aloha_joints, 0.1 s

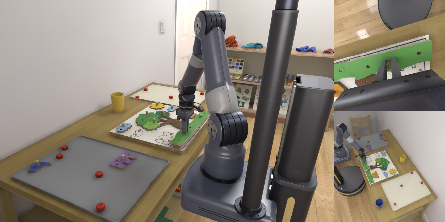R joints 47 34 108 0 38 -47, 309 -266 880, 0 0 -100, 0 100 0, 15. Torso joints 514. Base. Camera -75 774 1449, 39 -83 -39, -90 -43 1
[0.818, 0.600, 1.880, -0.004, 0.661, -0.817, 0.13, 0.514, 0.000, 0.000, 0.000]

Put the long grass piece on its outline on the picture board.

[0.818, 0.614, 1.882, -0.004, 0.644, -0.817, 0.00, 0.514, 0.000, 0.000, 0.000]
